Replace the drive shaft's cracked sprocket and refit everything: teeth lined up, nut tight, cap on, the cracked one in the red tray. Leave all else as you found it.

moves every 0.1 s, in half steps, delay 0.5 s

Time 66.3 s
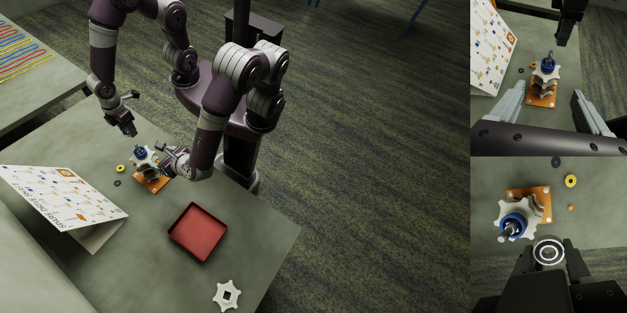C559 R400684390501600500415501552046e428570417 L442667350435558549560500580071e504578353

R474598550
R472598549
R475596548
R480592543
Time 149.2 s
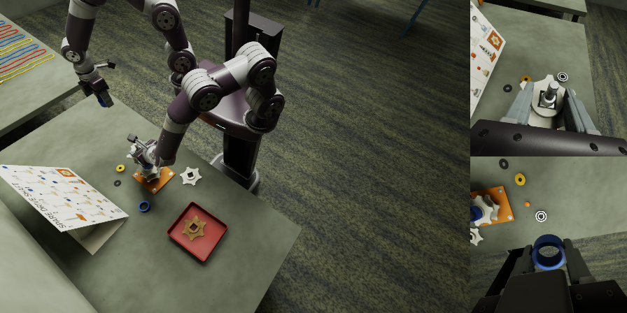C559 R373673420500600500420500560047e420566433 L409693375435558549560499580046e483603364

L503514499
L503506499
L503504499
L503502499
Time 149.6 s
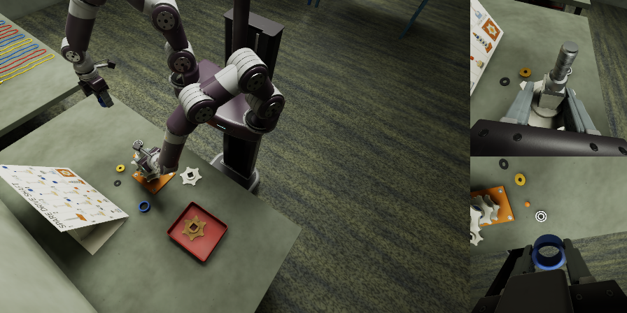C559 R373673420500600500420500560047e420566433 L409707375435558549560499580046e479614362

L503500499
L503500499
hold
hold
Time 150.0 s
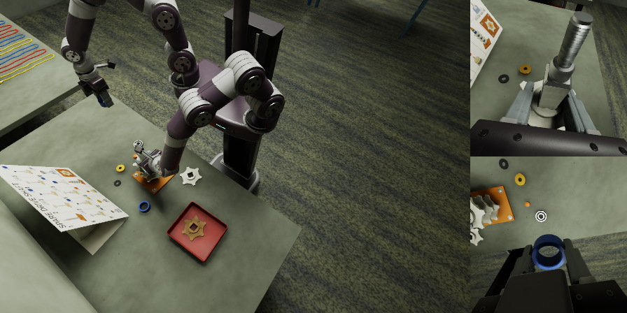C559 R373673420500600500420500560047e420566433 L409711375435558549560499580046e478617361

L503500499500498500517
hold
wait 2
L507492499
L513484496
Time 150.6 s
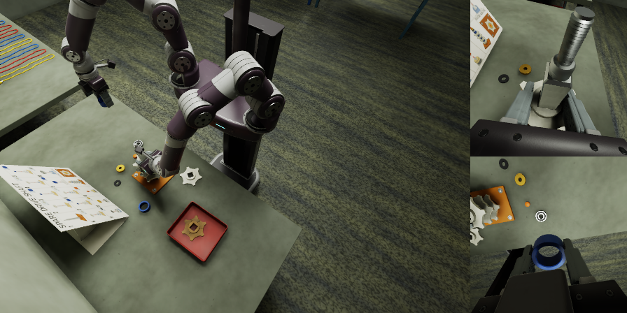C559 R373673420500600500420500560047e420566433 L409711375435558549560500580046e478618361

L526478484500502500505
L543476469
L554476454500500500506
L555476443500498500500
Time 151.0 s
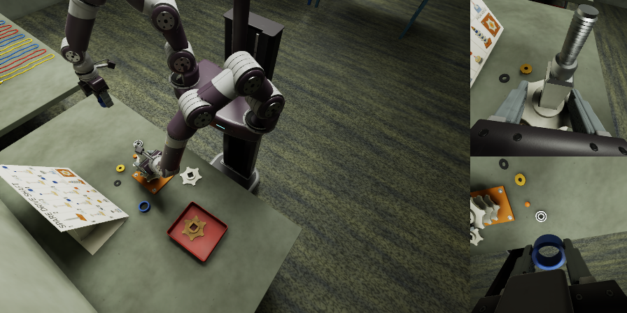C559 R373674420500600500420500560047e420566433 L409711374434558549559499581063e478618361

L533486429500494500500
L495504414500488500500
L471530408500484500500
L467554415500484500500
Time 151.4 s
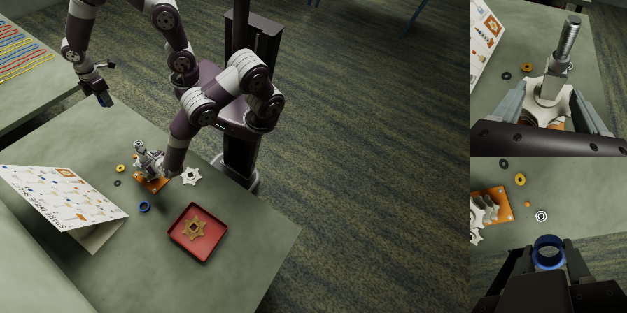C559 R373673420500600500420500560047e420566433 L412708372435558549560500580068e482614359

L470572428500482500500
L475586440500482500500
L482586448497482501500
L484582453497484501500
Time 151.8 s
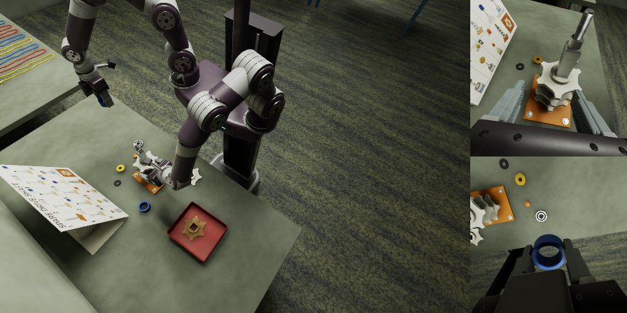C559 R374673420500600499420500560047e420566433 L420705356432557546556500583073e486613351

L488566462497486501500
L492544476499490502500
L496522487
hold
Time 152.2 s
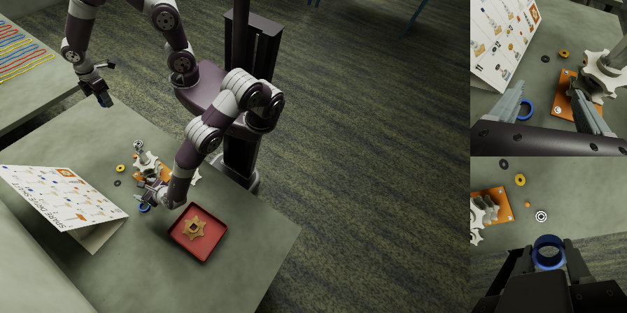C559 R373673420500600500420500560047e420566433 L413719340428557539546499589073e483629344

L503502499
hold
hold
L496506503
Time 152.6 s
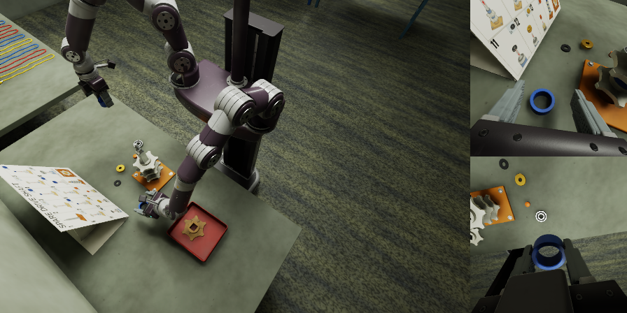C559 R373673420500600500420500560047e420566433 L410733333424557532538499592073e483644341

L491516504
L487530507
L486538509
L490534506
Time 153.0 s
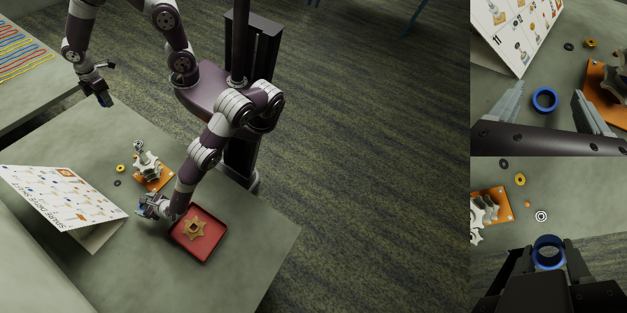C559 R373673420500600500420500560047e420566433 L409735332424557531538500593073e483645341

L497524501
L502514501
L504508502
L502504501
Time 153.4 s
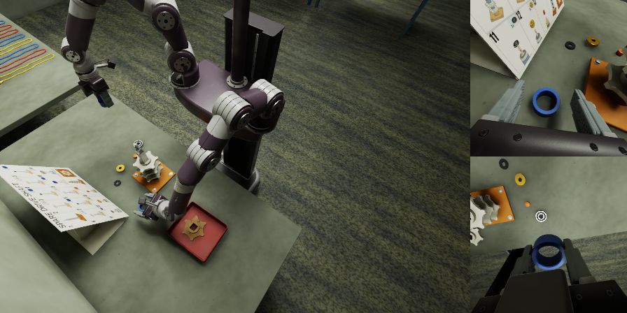C559 R373673420500600500420500560047e420566433 L407738333424557531538500593073e482650342

L501502498
L503502499
L504502502
hold
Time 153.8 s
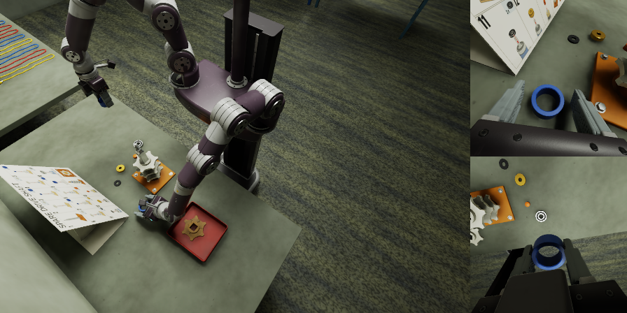C559 R373673420500600500420500560047e420566433 L406745333424557531538500593073e481656343

hold
L503498499500500500460
L503498499500500500460
L502498501500500500460
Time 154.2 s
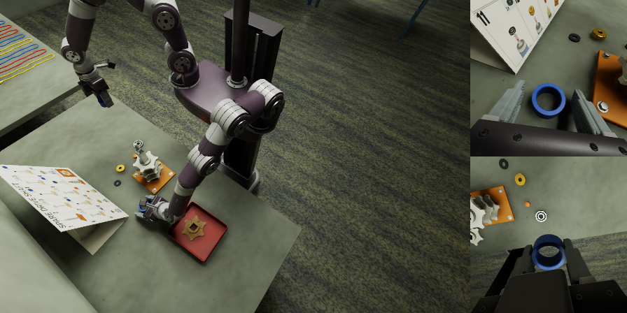C559 R373673420500600500420500560047e420566433 L406746333424557531538500593073e481658343

L502498501500500500490
L502496501500500500490
L502486501500500500490
L502472501
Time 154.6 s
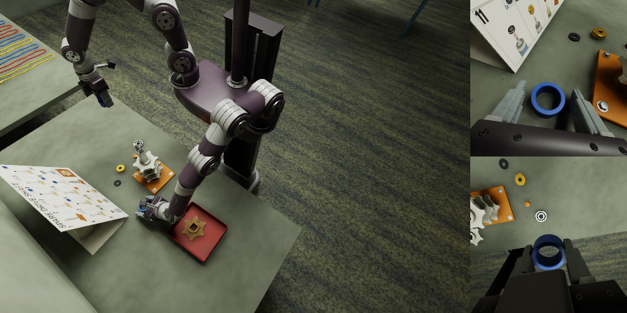C559 R373673420500600500420500560047e420566433 L406746333424557531538500593052e481658343

L503452504
L503432511500502500500
L504414522500506500500
L504404531500510500500
L504398536502510501500
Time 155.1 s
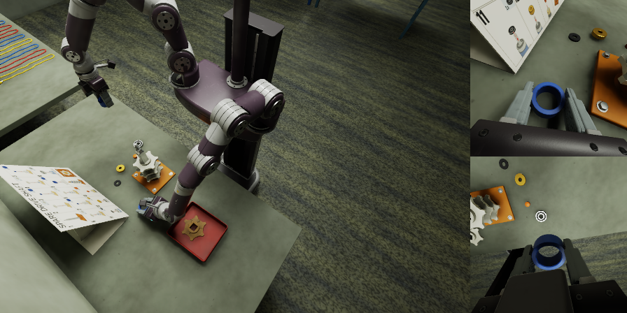C559 R373673420500600500420500560047e420566433 L406745333424557531537500593047e481657343

L505396539502510501500
L506396541502512501500
L506396541501512498500
L505396539501512498500
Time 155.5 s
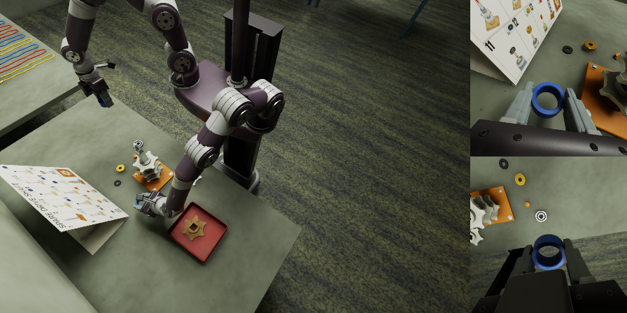C559 R373673420500600500420500560047e420566433 L406735335424557531538500593047e481643344

L505396539502512501500
L506398541502512501500
L506400544502512501500
L506408557502512501500
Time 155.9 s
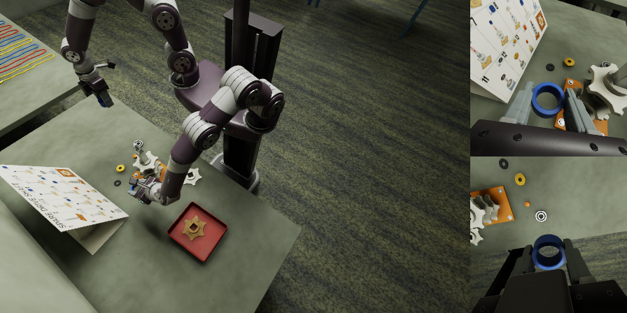C559 R373673420500600500420500560047e420566433 L407714342426557535543500590047e482622348

L508424572500512500500
L509452582501512498500
L508478583503510499500
L505494564502508501500
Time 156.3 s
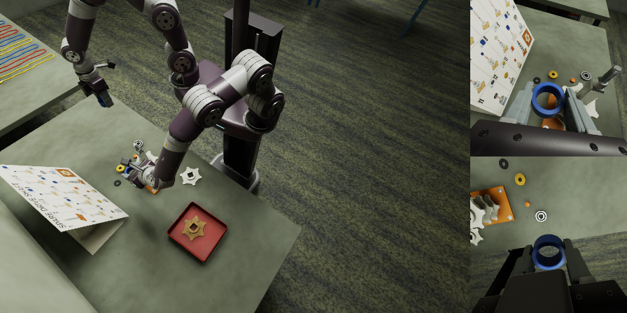C559 R373673420500600500420500560047e420566433 L407690351429557541551500586047e485605354

L505498539
L505498516
L505498507
L504498502
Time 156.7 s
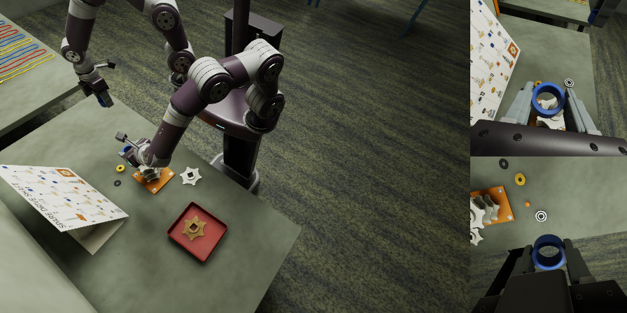C559 R373673420500600500420500560047e420566433 L409675365433558547557500582047e489592362

hold
L503500499
L503508499
L503520499
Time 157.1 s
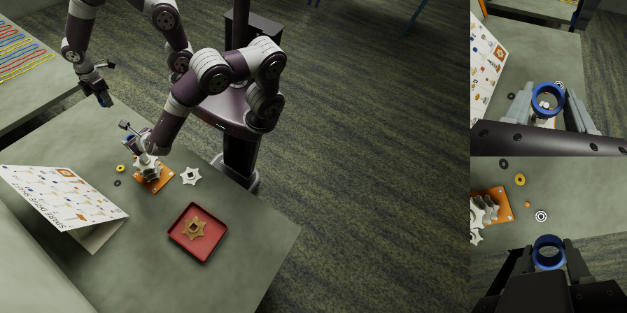C559 R373674420500600500420500560047e420566433 L409674374434557549560500580047e489591367

L504538502
L504550502
L503550499
L503544499
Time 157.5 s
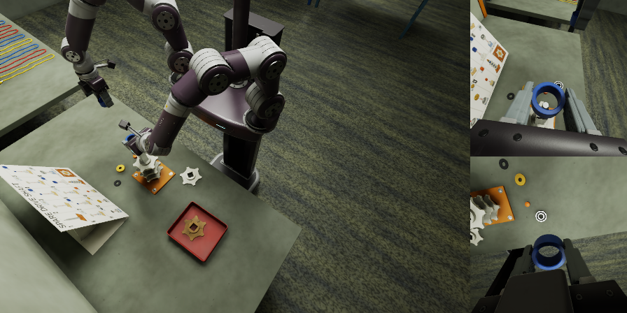C559 R373673420500600500420500560047e420566433 L409675375434557549560499580047e489591367

L504536500
L504532502
L504532502
L503538499
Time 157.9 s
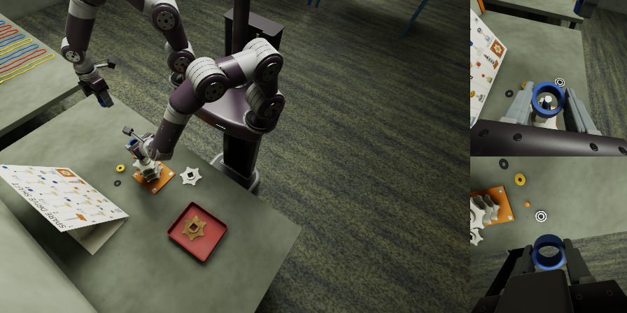C559 R373673420500600500420500560047e420566433 L409682375435557550560499580047e487596365

L503550499
L503556499
L504548500
L504534500
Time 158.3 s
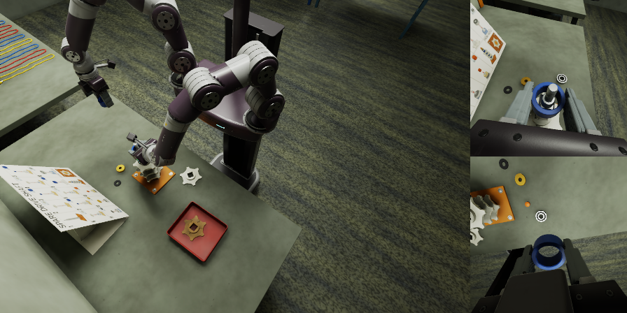C559 R373673420500600500420500560047e420566433 L409691375435557550560499580047e484602364

L504520502
L502510501
L503506499
L503502499
